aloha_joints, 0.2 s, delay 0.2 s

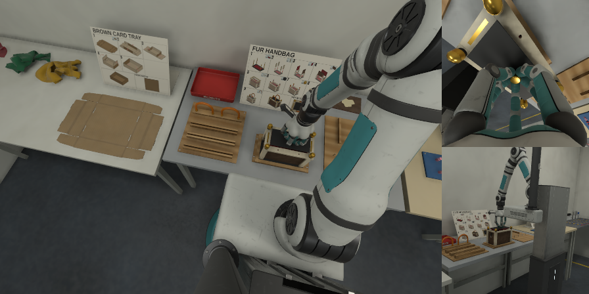R joints 0 27 132 -4 21 97, 431 -6 161, -2 -2 -100, -7 -100 2, 14, tips 0 -15 146, 14 -5 146, 9 12 147, -9 12 147, -14 -5 147. Torso joints 874. Base. Camera -1 201 938, 38 9 -92, 24 -97 0
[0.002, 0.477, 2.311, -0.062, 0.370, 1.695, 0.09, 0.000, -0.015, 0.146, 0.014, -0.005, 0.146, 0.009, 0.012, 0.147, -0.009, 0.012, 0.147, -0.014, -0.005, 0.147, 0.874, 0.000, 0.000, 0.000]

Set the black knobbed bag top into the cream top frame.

[0.003, 0.506, 2.307, -0.067, 0.343, 1.701, 0.00, 0.000, 0.000, 0.137, -0.007, 0.003, 0.132, -0.006, -0.006, 0.132, 0.004, -0.008, 0.132, 0.008, 0.004, 0.132, 0.874, 0.000, 0.000, 0.000]
